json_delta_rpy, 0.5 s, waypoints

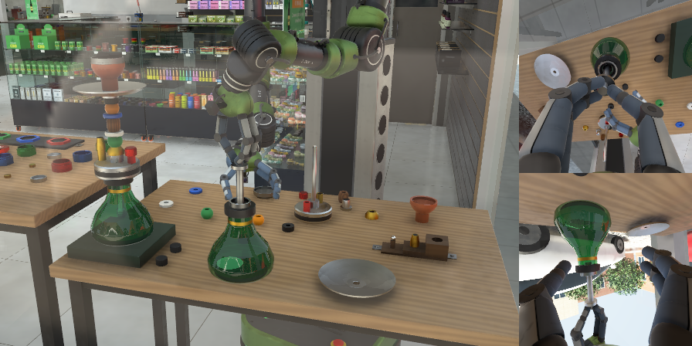R 467 35 835, 60 65 -47, -74 68 0, 101, tips 0 -60 145, 12 58 146, -12 58 146. L 592 84 965, 0 8 -100, -4 -100 -8, 3, tips 0 10 144, 12 -9 146, -12 -11 146. Base. Camera 1451 727 1277, -79 -54 -31, -56 83 0

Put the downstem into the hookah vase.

{"right": {"position": {"x": 0.0, "y": 0.2, "z": -0.3}, "rotation": {"roll": -0.1, "pitch": -0.2, "yaw": 0.2}, "thumb": {"thumb_x": 0.0, "thumb_y": -0.1, "thumb_z": -0.3}, "index": {"index_x": 0.0, "index_y": 0.3, "index_z": -0.2}, "middle": {"middle_x": 0.0, "middle_y": -0.8, "middle_z": -0.3}}, "left": {"position": {"x": -1.0, "y": 0.3, "z": -76.9}, "rotation": {"roll": -0.6, "pitch": -0.1, "yaw": -0.3}, "grip": 0.00, "thumb": {"thumb_x": 0.0, "thumb_y": -12.2, "thumb_z": -5.8}, "index": {"index_x": 0.0, "index_y": 8.9, "index_z": -3.5}, "middle": {"middle_x": 0.0, "middle_y": 14.7, "middle_z": -6.7}}, "base": {"forward": -0.2, "left": -0.3, "turn_left": 0.0}}
